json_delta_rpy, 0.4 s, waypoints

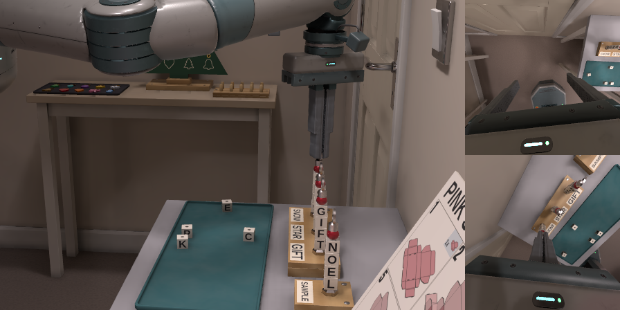R 728 -377 145, 0 0 -100, -96 -27 0, 3. L 691 -3 314, 0 0 -100, 0 -100 0, 128. Camera 485 -1440 468, 8 95 -29, 100 -9 0

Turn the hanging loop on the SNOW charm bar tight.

{"right": {"position": {"x": 0.7, "y": -0.5, "z": -0.7}, "rotation": {"roll": -0.2, "pitch": 0.1, "yaw": -57.5}, "grip": 0.00}, "left": {"position": {"x": -0.1, "y": -0.2, "z": 0.0}, "rotation": {"roll": -0.1, "pitch": -0.1, "yaw": 0.0}}}
